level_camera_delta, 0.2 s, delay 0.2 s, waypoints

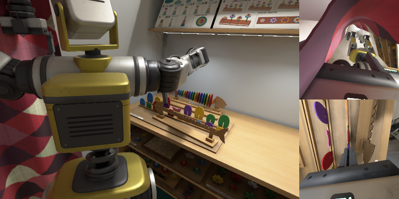R 120 405 957, 20 97 -11, -47 0 -88, 3. L -395 87 555, 0 100 0, 98 0 22, 110. Base. Camera 520, 1 38 92, 100 -3 0

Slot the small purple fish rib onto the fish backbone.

R560470410501450504497 L501500500500500500500 B499500500
